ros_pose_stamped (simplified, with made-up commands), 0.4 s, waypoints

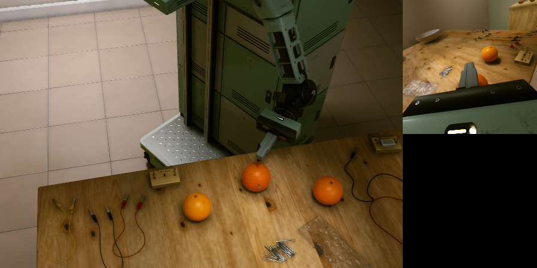R 462 509 130, 95 23 -22, 23 -97 0, 0. Camera 1112 945 1065, -47 -47 -75, -72 69 1
pose: {position: {x: 0.4616, y: 0.5087, z: 0.1296}, orientation: {x: -0.776, y: -0.091, z: -0.620, w: 0.075}}
gripper: {position: 0.0000}

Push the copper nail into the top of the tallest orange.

pose: {position: {x: 0.4616, y: 0.5089, z: 0.1157}, orientation: {x: -0.776, y: -0.090, z: -0.620, w: 0.075}}
gripper: {position: 0.0005}
